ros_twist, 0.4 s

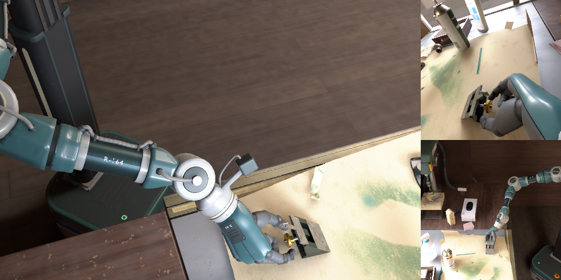R 681 -280 34, 53 58 -63, 60 -77 -21, 19, tips 15 23 124, 15 71 125, 6 43 73, -10 41 63, -22 40 57. Camera 723 -685 810, -27 55 -79, 89 45 1

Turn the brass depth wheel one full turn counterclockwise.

twist: {linear: {x: 0.001, y: -0.002, z: 0.001}, angular: {x: 0.40, y: 0.31, z: 0.00}}
gripper: {position: 0.010}
thumb: {thumb_x: 0.001, thumb_y: 0.017, thumb_z: 0.000}
index: {index_x: 0.001, index_y: -0.016, index_z: 0.000}
middle: {middle_x: 0.000, middle_y: 0.000, middle_z: 0.003}
ring: {ring_x: 0.000, ring_y: -0.002, ring_z: 0.006}
little: {little_x: 0.001, little_y: -0.003, little_z: 0.004}
